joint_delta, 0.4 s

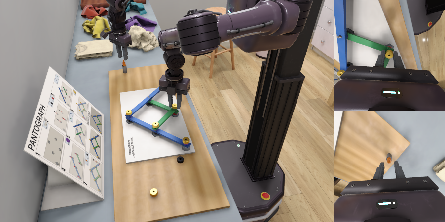R joints 100 44 -125 74 -64 14 81, 556 -344 884, 0 0 -100, 65 -76 0, 29. L joints 94 21 -117 110 -64 -6 58, 372 59 854, 0 0 -100, -87 49 0, 23. Torso joints 754. Base. Camera 540 924 1541, -12 -77 -63, -98 18 -3

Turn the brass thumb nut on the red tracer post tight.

L561466431509567536041477 B500500500
